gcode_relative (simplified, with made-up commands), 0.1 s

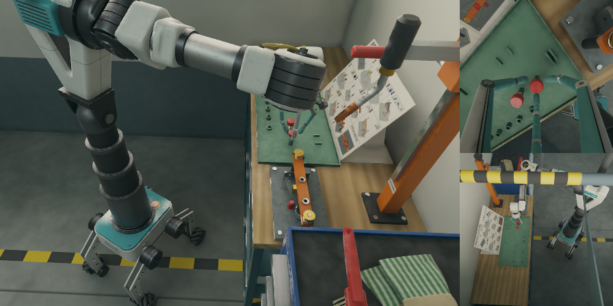R 398 -528 843, 3 0 -100, -75 66 -2, 43, tips 0 -28 200, 24 14 200, -24 14 199. Base. Camera -421 -735 1583, 60 34 -72, 51 -86 2

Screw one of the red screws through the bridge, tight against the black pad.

G91 G1 X0.0 Y0.0 Z0.0 A0.0 B0.0 C0.0 S32.6
M100 (thumb) 0.0 1.3 0.0
M100 (index) -0.9 -0.6 0.0
